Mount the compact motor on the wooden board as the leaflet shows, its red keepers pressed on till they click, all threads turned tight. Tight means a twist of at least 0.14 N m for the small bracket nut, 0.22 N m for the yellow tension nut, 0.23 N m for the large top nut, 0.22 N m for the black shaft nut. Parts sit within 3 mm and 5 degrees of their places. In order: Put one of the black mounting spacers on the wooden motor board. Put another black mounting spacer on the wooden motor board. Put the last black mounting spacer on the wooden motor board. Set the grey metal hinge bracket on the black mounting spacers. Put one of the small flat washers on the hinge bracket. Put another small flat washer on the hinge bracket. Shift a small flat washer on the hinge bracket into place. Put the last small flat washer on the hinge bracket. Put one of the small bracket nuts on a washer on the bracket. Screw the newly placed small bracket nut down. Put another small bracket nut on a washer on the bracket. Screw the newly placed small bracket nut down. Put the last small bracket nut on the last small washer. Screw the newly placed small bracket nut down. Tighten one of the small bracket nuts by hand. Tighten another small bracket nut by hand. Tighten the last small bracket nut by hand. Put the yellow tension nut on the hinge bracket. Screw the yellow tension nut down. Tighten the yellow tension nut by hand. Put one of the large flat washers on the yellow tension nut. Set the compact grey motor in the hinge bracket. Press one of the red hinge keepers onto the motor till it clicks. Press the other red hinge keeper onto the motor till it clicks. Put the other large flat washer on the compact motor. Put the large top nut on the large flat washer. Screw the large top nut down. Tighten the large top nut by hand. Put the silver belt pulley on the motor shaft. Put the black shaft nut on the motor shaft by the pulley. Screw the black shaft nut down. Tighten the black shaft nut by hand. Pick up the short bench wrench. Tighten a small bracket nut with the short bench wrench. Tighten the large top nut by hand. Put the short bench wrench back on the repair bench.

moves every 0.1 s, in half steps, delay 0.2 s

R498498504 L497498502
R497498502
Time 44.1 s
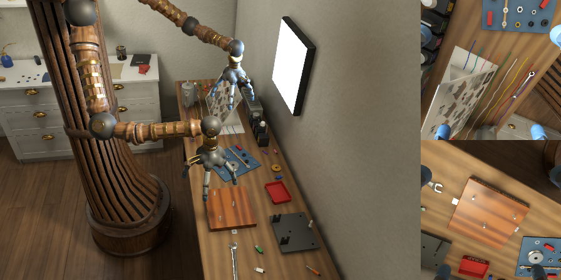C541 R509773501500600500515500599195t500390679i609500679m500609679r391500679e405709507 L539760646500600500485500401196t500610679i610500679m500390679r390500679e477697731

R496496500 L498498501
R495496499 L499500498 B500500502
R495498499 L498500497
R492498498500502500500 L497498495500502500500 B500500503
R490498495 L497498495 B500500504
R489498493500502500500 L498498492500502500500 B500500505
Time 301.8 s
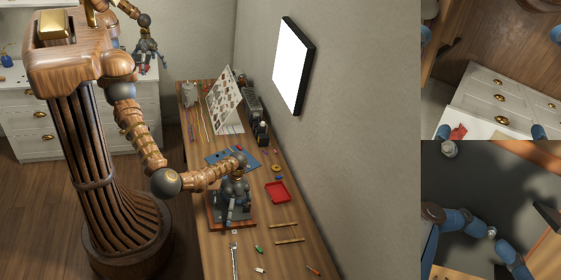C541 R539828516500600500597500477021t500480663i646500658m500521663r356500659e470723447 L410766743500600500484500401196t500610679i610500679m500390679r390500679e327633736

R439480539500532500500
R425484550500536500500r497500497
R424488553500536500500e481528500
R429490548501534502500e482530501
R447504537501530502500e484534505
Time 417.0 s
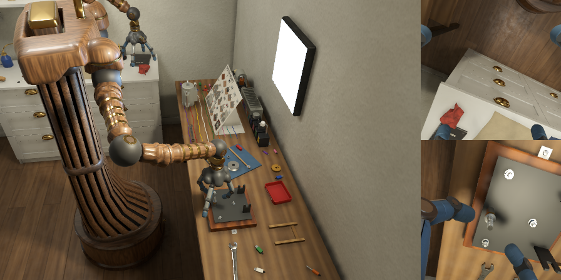C541 R517806514500600499596500473075t500453677i646500658m500548678r354500657e436696462 L390766769500600500484500401196t500610679i610500679m500390679r390500679e307633762

R498398501501464502500t500483500m500518500e490436499
R499398503501464502500t500481500m500519500e488438500
R499398505500462500500t500481500m500519500e490440503
R494402520500464500500t500481500m500518500e494444506
R491410536501464502500t500482500m500518500e503450510
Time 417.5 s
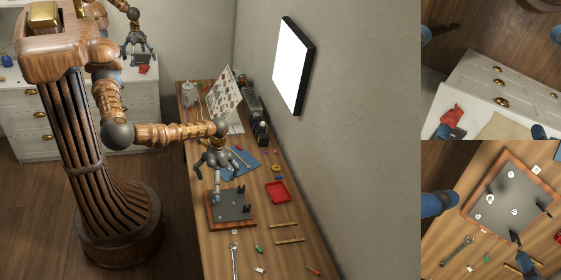C541 R517778514500600500600500509132t500424679i646500658m500576679r354500657e432678462 L390766769500600500485500401196t500610679i610500679m500390679r390500679e307633762

R489432547501464502500t500483500m500518500
R487456552500466500500t500485501m500518500
R488474561500464500500t500487501m500517500
R487480571501464502500t500490500e534490514
R481484584501464502500t500493499e546488521
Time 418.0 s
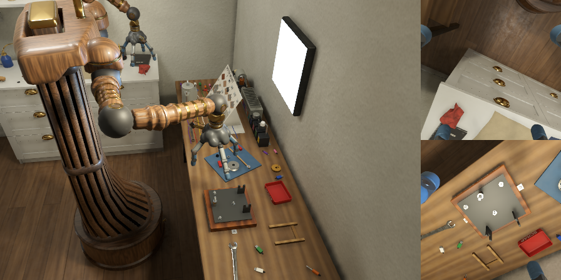C541 R514762525501600499592500538183t500399679i646500658m500602679r354500657e433669463 L390766769500600500485500401196t500610679i610500679m500390679r390500679e307633762

R478484595500462500500e552492524
R479484600500462500500e559494528
R479486600501464502500e565496533
R479486597503464501500e565498538
R479484597502462499500e564494541
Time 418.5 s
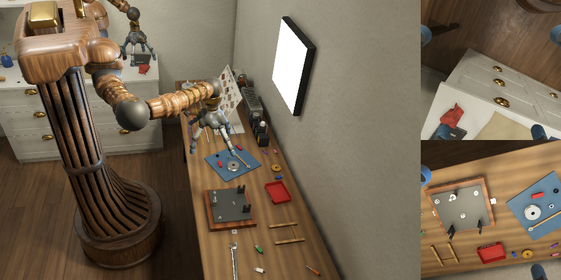C541 R509758553500600499570501571195t500390678i646500658m500610679r354500657e449666471 L390766769500600500485500401196t500610679i610500679m500390679r390500679e307633762

R479484597502462499500e568494547
R477486598501464502500
R477486598501464502500
R477484598503462501500e571500562
R479484597502462499500e569496568
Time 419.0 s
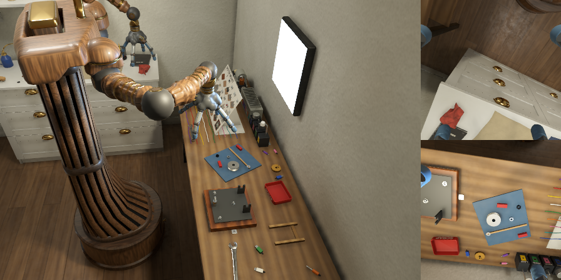C541 R504754580500600499541501591195t500390678i646500658m500610679r354500657e468665485 L390766769500600500485500401196t500610679i610500679m500390679r390500679e307633762

R479484597502464499500e569498575
R479486597501464502500e568500578
R479486597501462502500e565502584
R479486597502462499500e559502586
R479484597502464499500e555502591
